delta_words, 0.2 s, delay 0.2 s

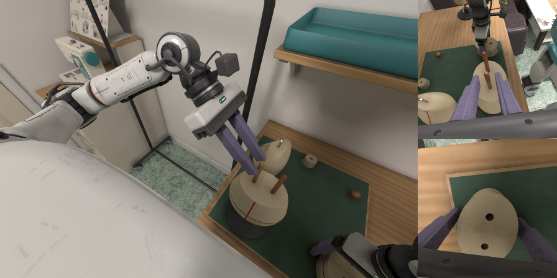R 344 563 20, 0 100 0, -64 -1 77, 112. L 99 299 194, 58 70 -41, -58 1 -81, 30. Base. Camera 587, 0 75 66, 100 0 0

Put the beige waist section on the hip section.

R right 0 tipaway 0 L left 17 up 51 away 12 tipaway 0
